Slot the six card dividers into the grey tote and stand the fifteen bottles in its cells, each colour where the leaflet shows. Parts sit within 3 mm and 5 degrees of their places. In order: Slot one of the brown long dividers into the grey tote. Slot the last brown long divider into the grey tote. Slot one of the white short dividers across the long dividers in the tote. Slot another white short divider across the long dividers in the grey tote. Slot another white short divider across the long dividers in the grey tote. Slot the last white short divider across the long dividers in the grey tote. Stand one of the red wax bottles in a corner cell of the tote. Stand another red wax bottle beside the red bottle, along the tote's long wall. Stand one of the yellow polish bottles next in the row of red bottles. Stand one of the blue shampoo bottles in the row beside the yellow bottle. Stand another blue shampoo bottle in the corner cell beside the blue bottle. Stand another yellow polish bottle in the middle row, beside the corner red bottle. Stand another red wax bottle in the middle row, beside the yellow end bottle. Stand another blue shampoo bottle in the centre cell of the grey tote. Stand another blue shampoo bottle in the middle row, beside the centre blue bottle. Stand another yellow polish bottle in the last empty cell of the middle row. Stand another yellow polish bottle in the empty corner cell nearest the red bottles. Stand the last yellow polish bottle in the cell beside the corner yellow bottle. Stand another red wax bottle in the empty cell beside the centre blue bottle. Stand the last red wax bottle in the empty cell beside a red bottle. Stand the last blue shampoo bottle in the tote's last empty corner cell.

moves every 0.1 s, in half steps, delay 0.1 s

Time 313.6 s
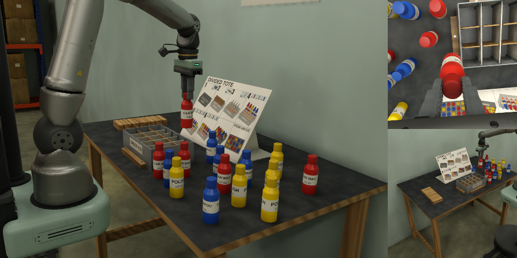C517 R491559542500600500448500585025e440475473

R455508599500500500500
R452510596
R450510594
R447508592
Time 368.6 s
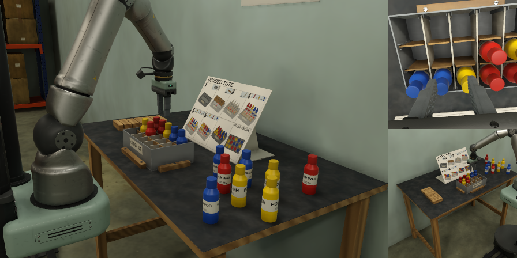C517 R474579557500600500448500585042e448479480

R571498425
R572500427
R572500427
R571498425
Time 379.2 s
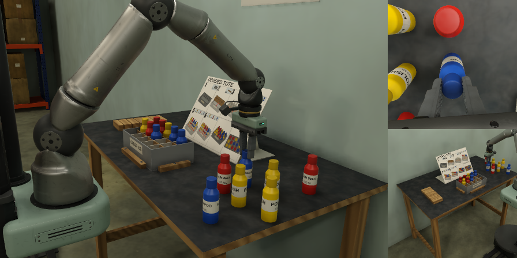C517 R540596500500600500448500585026e474490459

R498496501
R498478504
R492456510
R475440528
R458432550
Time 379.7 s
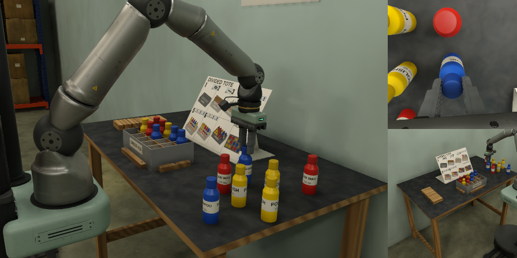C517 R539591501500600500448500585026e472488459

R445432563
R440440566
R434448567
R431452567
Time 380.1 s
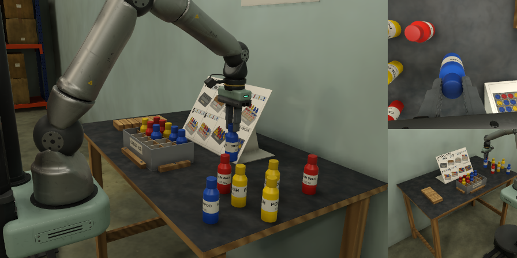C517 R526575515500600500448500585026e459481464

R428456566
R425458565
R424460564e468488508
R422462560
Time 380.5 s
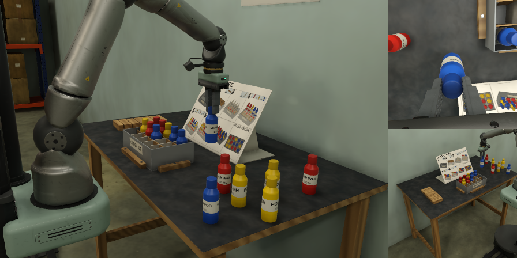C517 R509565530500600500448500585026e450478467

R418466558
R414470558
R410478556
R410488552
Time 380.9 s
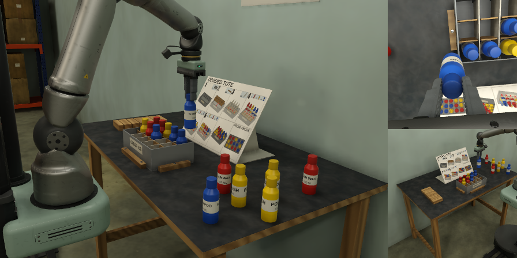C517 R493559541500600500448500585026e445476469

R415510546
R424530540
R447550528
R467562516
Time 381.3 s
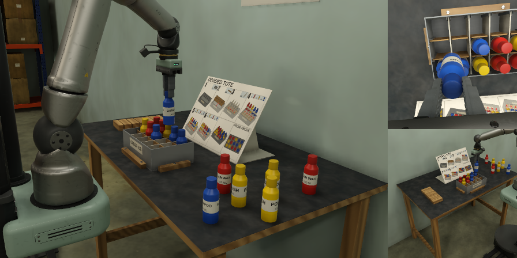C517 R474561552500600500448500585026e441475472

R485554507
R497534502
R502516499
hold
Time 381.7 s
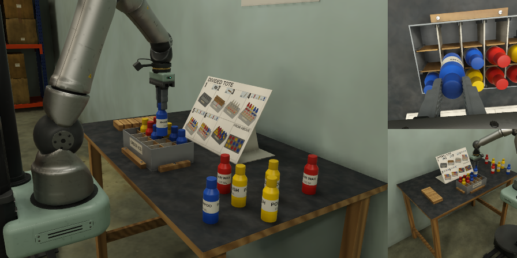C517 R470572554500600500448500585026e443477476

hold
hold
R501520502
R501544502
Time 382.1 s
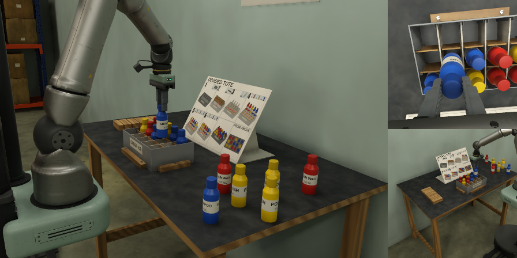C517 R470573554500600500448500585026e443477476

R500564500
R498574501e533518522
R498568501e533520522
R500554500
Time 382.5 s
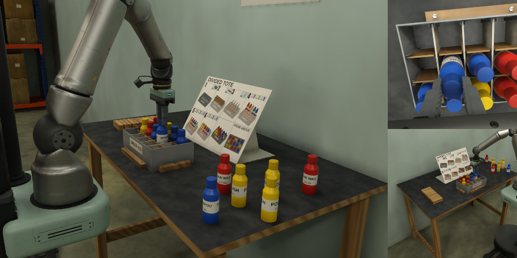C517 R470588554500600500448500585026e449480480

R499534498
R500518500
hold
hold
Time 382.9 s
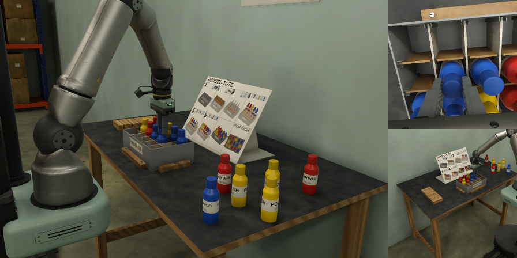C517 R470595554500600500448500585026e452483483

hold
R499500498500500500516
hold
hold
hold
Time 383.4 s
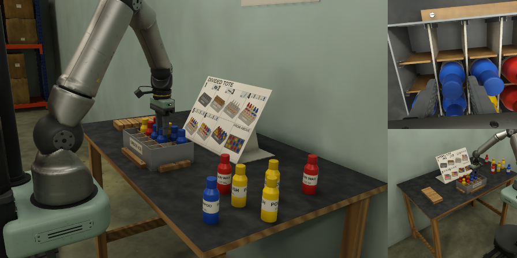C517 R470595554500600500448500585042e452483483

R502488499
R502468499
R506448487
R515434467
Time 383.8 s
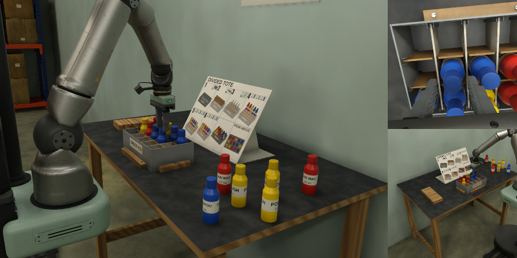C517 R470588553500600500448500585042e449480480

R524432445
R533446428
R540462416
R547476412
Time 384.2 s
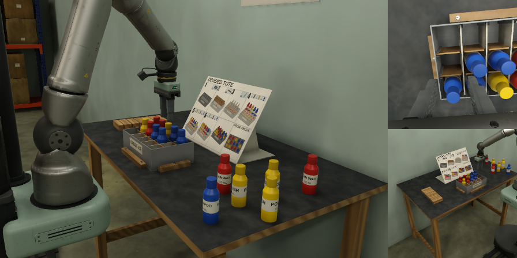C517 R477576538500600500448500585042e439474468

R550486410
R553494411
R555500411
R557502413
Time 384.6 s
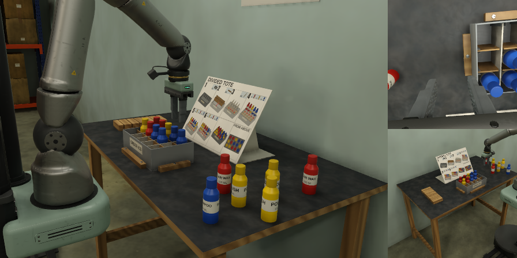C517 R489574518500600500448500585042e433472461

R558504415
R561506417
R564506420
R566506421
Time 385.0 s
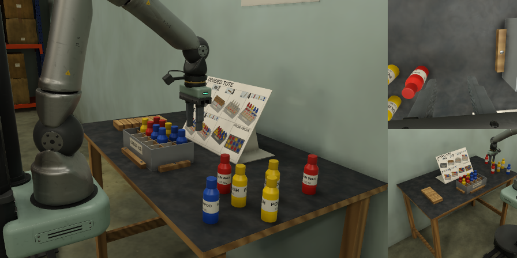C517 R501575502500600500448499585042e434472459

R566508421
R570510423
R572512427e549514477
R573518428
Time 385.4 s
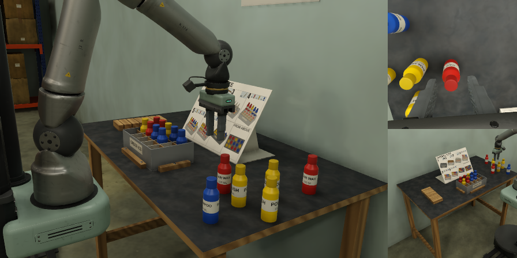C517 R516577484500600500448500585042e442474456

R568526434
R557534448
R542534465
R520530483
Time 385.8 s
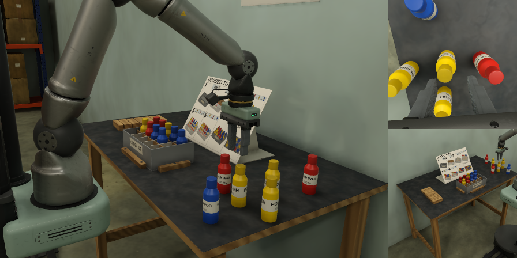C517 R530583471499600500448499585042e454478451

R504522495
R500510500
hold
hold
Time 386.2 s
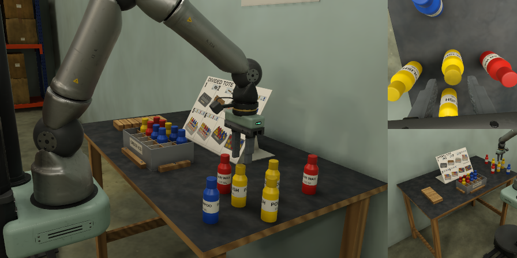C517 R532587470500600500448500585042e458480450

R498514501
R498530501
R498538501
R498534501
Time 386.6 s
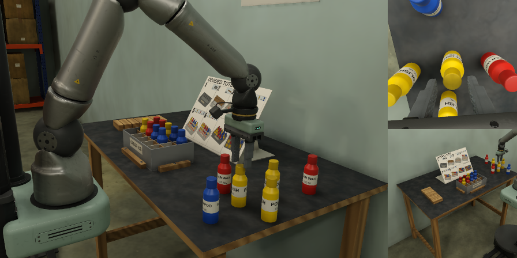C517 R532591470500600500448500585042e459481450

R500524500
R502512499
hold
hold
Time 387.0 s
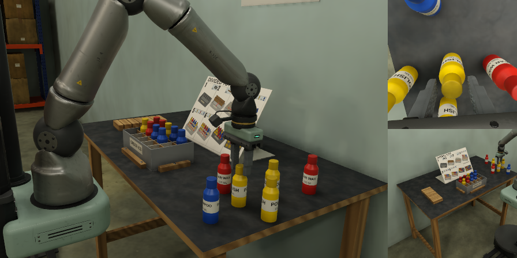C517 R531596470500600500448500585042e462482450

R500500500500500500460
R500500500500500500460
R500500500500500500462
hold
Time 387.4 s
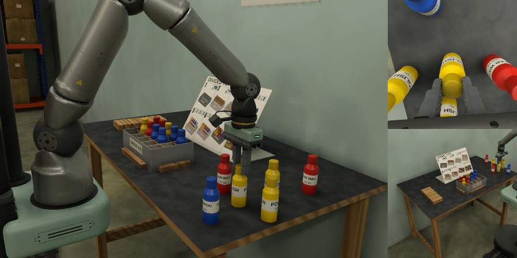C517 R531596470500600500448500585026e462482450

R500496500
R500476500
R498452501
R498424504
R496402509
